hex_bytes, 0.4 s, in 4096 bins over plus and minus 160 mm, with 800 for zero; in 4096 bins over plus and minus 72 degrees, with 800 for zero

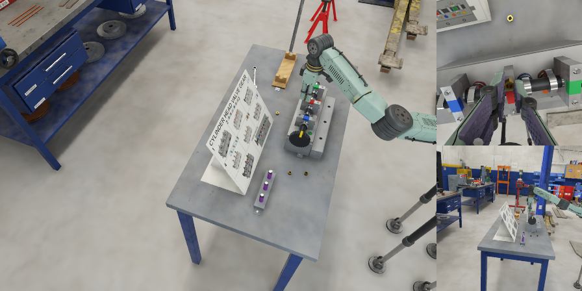R 348 927 955, 0 100 -1, 54 1 84, 12. Base. Camera 1107, -2 80 60, 100 3 0

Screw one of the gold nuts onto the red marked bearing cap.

7FD7E280F801800D8DF03800800800
